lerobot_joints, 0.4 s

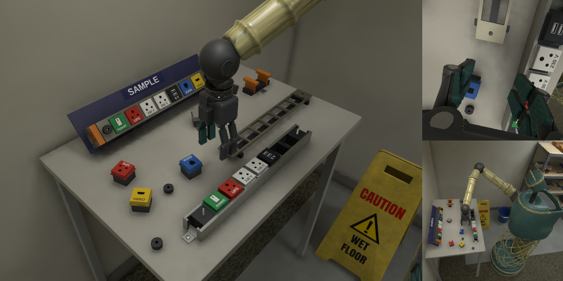R joints 121 37 48 115 -74 -62 -14, 659 -138 949, -2 0 -100, -98 18 2, 66. Torso joints 654. Base. Camera 278 399 1523, 45 -61 -65, -79 -61 2
{"j1.pos": 121.0, "j2.pos": 36.8, "j3.pos": 48.5, "j4.pos": 115.3, "j5.pos": -74.0, "j6.pos": -61.5, "j7.pos": -14.3, "grip.pos": 59, "t1.pos": 653.5, "forward.pos": 0.0, "left.pos": 0.0, "turn_left.pos": 0.0}

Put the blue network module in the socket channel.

{"j1.pos": 117.4, "j2.pos": 30.7, "j3.pos": 50.4, "j4.pos": 107.6, "j5.pos": -72.2, "j6.pos": -61.0, "j7.pos": -12.9, "grip.pos": 59, "t1.pos": 653.5, "forward.pos": -0.1, "left.pos": 0.0, "turn_left.pos": 0.0}
